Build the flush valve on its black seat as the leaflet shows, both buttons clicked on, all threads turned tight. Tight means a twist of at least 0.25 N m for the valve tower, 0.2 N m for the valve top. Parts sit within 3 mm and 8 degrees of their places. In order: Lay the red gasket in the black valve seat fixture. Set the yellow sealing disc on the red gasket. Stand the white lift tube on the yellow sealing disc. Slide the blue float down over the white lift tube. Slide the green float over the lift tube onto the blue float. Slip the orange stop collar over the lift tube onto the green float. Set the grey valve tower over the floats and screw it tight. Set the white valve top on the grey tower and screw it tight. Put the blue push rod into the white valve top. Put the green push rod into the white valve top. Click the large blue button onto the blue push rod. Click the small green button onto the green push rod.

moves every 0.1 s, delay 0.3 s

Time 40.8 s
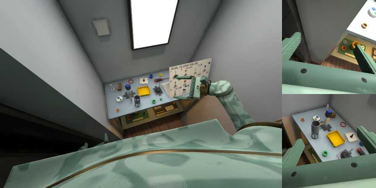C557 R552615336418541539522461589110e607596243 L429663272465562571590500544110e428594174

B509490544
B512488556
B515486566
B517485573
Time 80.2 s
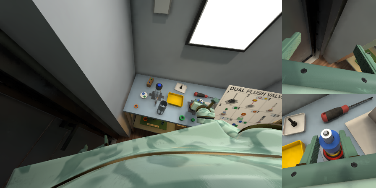C557 R601648326541557571587499450041e616585234 L430663270465562571590500544110e426593172

hold
hold
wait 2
R494492490
R487486480499498501500
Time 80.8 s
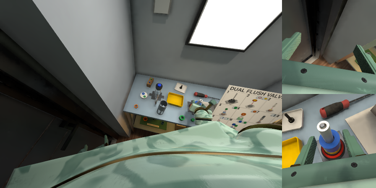C557 R601651326540557571587499451055e616586234 L430663270465562571590500544110e426593172

R477490472498495501500
R468498469498492501500
R460507467497490502500
R457512467497490502500
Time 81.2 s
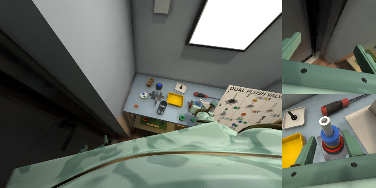C557 R597647321538558572588500453055e616584231 L430663270465562571590500544110e426593172

R459514470497490501500
R465514475497491501500
R477517488498493501500
R488520499498495501500
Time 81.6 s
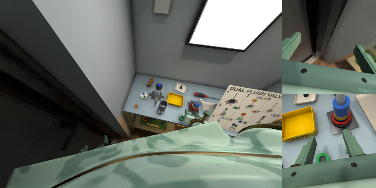C557 R579651306526562574594500467055e614584223 L430663270465562571590500544110e426593172

R496514503499497501500
R499505502
hold
hold
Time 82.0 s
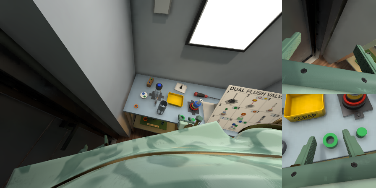C557 R572657303520564574597500474055e611587224 L430663270465562571590500544110e426593172

R501507503499499500500
R501515505
R501517506499499500500
R501514504
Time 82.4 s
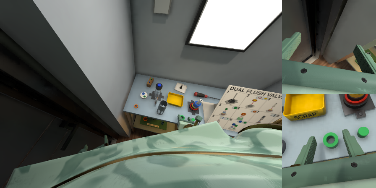C557 R572658304519564574597501474055e612587224 L430663270465562571590500544110e426593172

R500508502
R500503500
hold
R500500500500500500476
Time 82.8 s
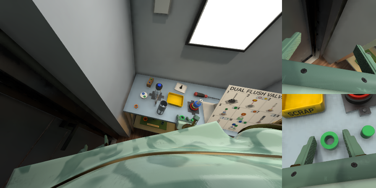C557 R573664306518565574597500476055e610590227 L430663270465562571590500544110e426593172

hold
hold
hold
hold
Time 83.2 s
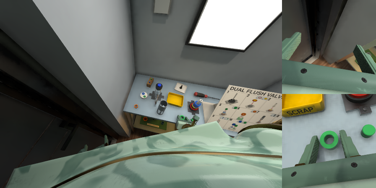C557 R573665306518565574597500476035e610590227 L430663270465562571590500544110e426593172

R500499500500500500493
R500499500500500500504
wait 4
R502486501500503500500
R505472504500507500500
R513467513500512500500
R520471522500515500500
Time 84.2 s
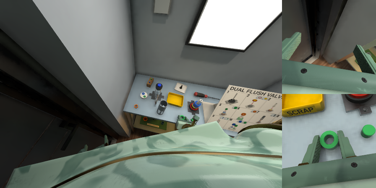C557 R573663306519565573597500474035e610589226 L430663270465562571590500544110e426593172

R522477524500514500500
R520479522500513499500
R519473519501514499500
R518464517501516499500
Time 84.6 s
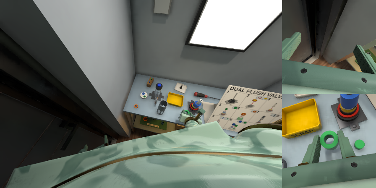C557 R580651313532566568590500457035e609590226 L430663270465562571590500544110e426593172

R516460515500516500500
R514462513500515500500
R511476510500512499500
R507490506500507499500
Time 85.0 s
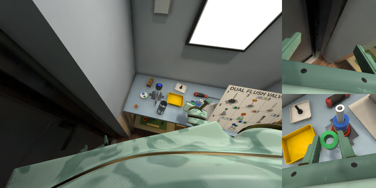C557 R588637320546565560579500439035e603596228 L430663270465562571590500544110e426593172

R503498503501503500500
R502500501501501500500
R501500500
hold
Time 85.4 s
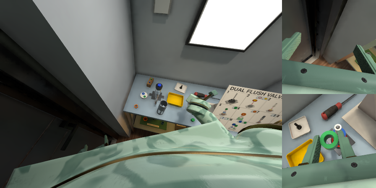C557 R591631323553565554572499431035e597601231 L430663270465562571590500544110e427593172

R501500500
R510500503
R520500506
R524502508
R522505507
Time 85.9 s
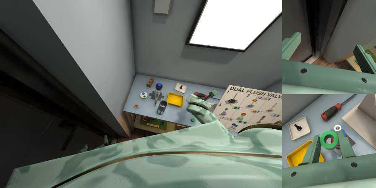C557 R591631323553565555572500430035e597601231 L430663270465562571590500544110e426593172

R514507504
R506508501
R501509500
R500509500
